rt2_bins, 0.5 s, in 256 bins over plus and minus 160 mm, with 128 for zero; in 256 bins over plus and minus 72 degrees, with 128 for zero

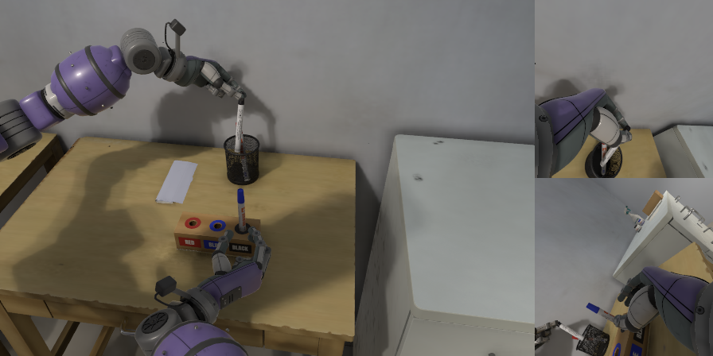R 549 48 841, 54 84 0, 84 -54 -5, 25, tips 15 27 124, 24 67 126, 6 66 125, -10 40 67. L 713 314 954, 51 -68 -53, -66 -71 27, 0, tips 15 -37 125, 16 -59 126, 6 -44 65, -10 -41 59. Base. Camera 280 -439 1428, 43 64 -63, 83 -56 0

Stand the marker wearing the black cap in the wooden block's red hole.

0 128 128 128 128 128 128 188 128 128 128 128 128 128 128 128 128 128 128 128 102 99 156 142 117 105 255 128 128 128 128 128 128 128 128 128 128 128 128 128 128 128
